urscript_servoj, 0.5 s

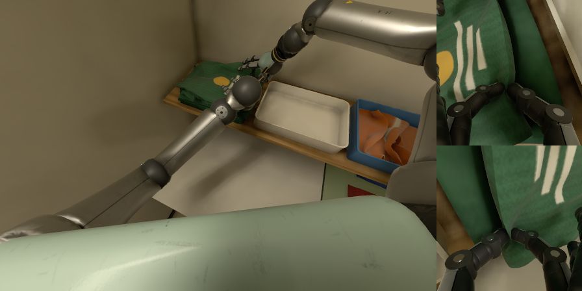R joints 105 45 -110 83 -52 6 78, 724 -248 1219, 44 26 -86, 48 75 47, 0, tips 0 -9 145, 23 82 143, 0 8 147, -23 81 144. L joints 40 -7 -53 99 -2 -95 91, 590 -156 1216, 66 -17 -73, -67 -58 -47, 1, tips 0 6 144, 23 -86 142, 0 -12 147, -23 -87 141. Torso joints 941. Base. Head -6 59. Camera 125 -9 1652, 51 -6 -86, -11 -99 0
servoj([1.8398, 0.7780, -1.9152, 1.4512, -0.9040, 0.1118, 1.3669]) # right
rq_move(255) # right
set_thumb([0.000, -0.009, 0.145]) # right
set_index([0.023, 0.082, 0.143]) # right
set_middle([0.000, 0.008, 0.147]) # right
set_ring([-0.023, 0.081, 0.144]) # right
servoj([0.6980, -0.1208, -0.9276, 1.7249, -0.0341, -1.6626, 1.5805]) # left
rq_move(254) # left
set_thumb([0.000, 0.006, 0.144]) # left
set_index([0.023, -0.086, 0.142]) # left
set_middle([0.000, -0.012, 0.147]) # left
set_ring([-0.023, -0.087, 0.141]) # left
set_torso([0.941])
set_base([0.000, 0.000, 0.0000])
set_head([-0.1098, 1.0255])

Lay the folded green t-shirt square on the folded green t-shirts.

servoj([1.8587, 0.8566, -1.9047, 1.5051, -0.9135, 0.1202, 1.3440]) # right
set_thumb([0.000, 0.023, 0.123]) # right
set_index([0.023, 0.078, 0.145]) # right
set_middle([0.000, -0.040, 0.107]) # right
set_ring([-0.023, 0.078, 0.145]) # right
servoj([0.7510, -0.1484, -1.0040, 1.7033, -0.0155, -1.6934, 1.6307]) # left
rq_move(255) # left
set_thumb([0.000, -0.008, 0.137]) # left
set_index([0.023, -0.084, 0.143]) # left
set_middle([0.000, 0.015, 0.134]) # left
set_ring([-0.023, -0.088, 0.141]) # left
set_base([0.000, 0.000, -0.0004])
